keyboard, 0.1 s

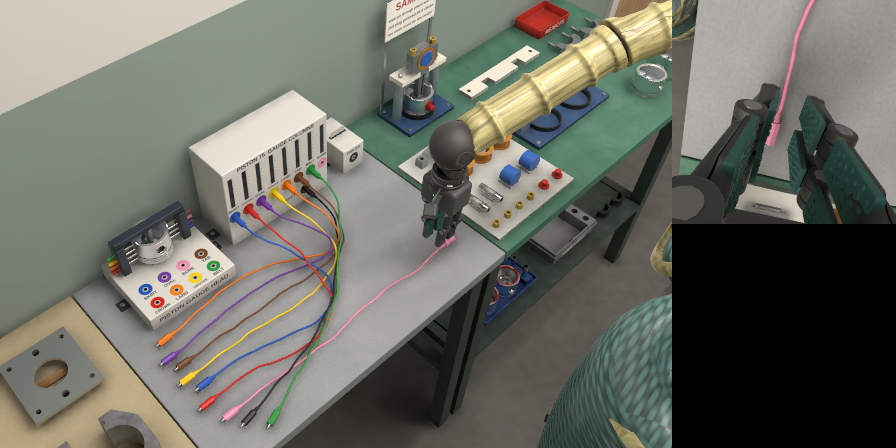R 210 1098 952, 0 100 1, -69 0 73, 20. Camera 1174, 0 75 66, 100 0 0

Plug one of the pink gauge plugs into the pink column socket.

> d1 f2
